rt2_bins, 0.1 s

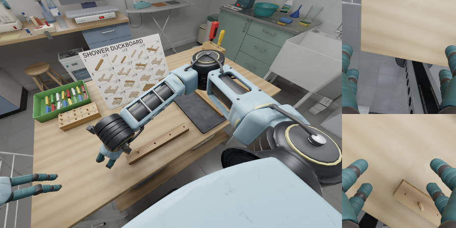R 378 43 92, 34 22 -92, 56 -83 0, 78, tips 19 -47 131, 19 47 131, -19 47 131, -19 -47 131. L 329 272 153, 0 0 -100, 20 -98 0, 112, tips 19 66 131, 19 -66 131, -19 -66 131, -19 66 131. Base. Head -32 53. Camera 116 -38 549, 51 -33 -80, -54 -84 0

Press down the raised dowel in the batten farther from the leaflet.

0 122 126 128 128 128 128 78 128 128 128 128 128 128 128 128 128 128 128 128 128 128 128 128 128 128 0 128 128 128 128 128 128 128 128 128 128 128 128 128 128 128 128 128
